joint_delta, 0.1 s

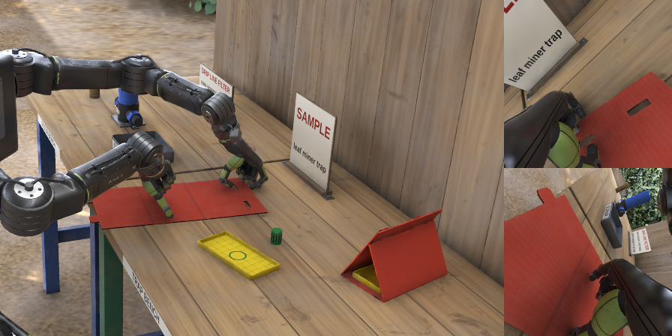R joints 73 6 -77 79 91 -57 -68, 458 165 16, 35 25 -90, -57 82 0, 58, tips 14 -3 124, 15 96 125, 6 44 74, -9 40 65, -21 39 59. L joints 82 48 -84 78 61 -78 67, 592 343 2, -16 -12 -98, -80 -57 20, 29, tips 16 -17 107, 16 -78 108, 6 -44 74, -10 -40 66, -21 -39 59. Torso joints 277. Base. Camera 1054 -1340 823, -23 89 -40, 96 28 7

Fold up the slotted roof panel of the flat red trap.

R496498496493499499495498t502502500i502500500m500500500r500500500l500500500 L498504500511502494505501t500500500i500500501m500500500r500500500l500500500 B500500500
